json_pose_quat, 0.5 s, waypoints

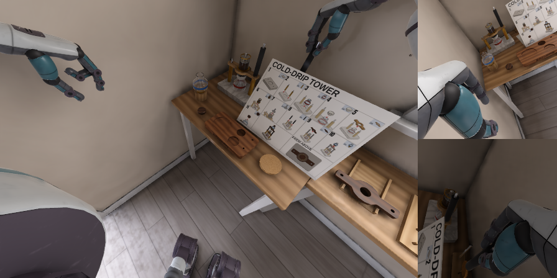R 877 -140 312, -1 1 -100, 86 51 -1, 11, tips 21 41 153, 30 69 154, 5 75 154. L 420 479 293, 0 0 -100, -94 35 0, 22, tips 21 -29 154, 22 -87 155, 9 -55 93. Base. Camera 220 25 554, 52 19 -83, 35 -94 0
{"right": {"position": [0.877, -0.140, 0.312], "rotation": [0.010, -0.496, -0.868, -0.003], "gripper": 0.011, "thumb": [0.021, 0.041, 0.153], "index": [0.030, 0.069, 0.154], "middle": [0.005, 0.075, 0.154]}, "left": {"position": [0.420, 0.479, 0.293], "rotation": [0.001, -0.571, 0.821, 0.002], "gripper": 0.022, "thumb": [0.021, -0.029, 0.154], "index": [0.022, -0.087, 0.155], "middle": [0.009, -0.055, 0.093]}, "base": [0.000, 0.000, 0.000]}

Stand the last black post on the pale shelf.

{"right": {"position": [0.976, 0.034, 0.338], "rotation": [0.007, -0.511, -0.859, -0.003], "gripper": 0.000, "thumb": [0.023, 0.056, 0.148], "index": [0.029, 0.062, 0.152], "middle": [0.006, 0.069, 0.152]}, "left": {"position": [0.419, 0.479, 0.293], "rotation": [0.001, -0.571, 0.821, 0.000], "gripper": 0.021, "thumb": [0.022, -0.029, 0.154], "index": [0.023, -0.086, 0.155]}}
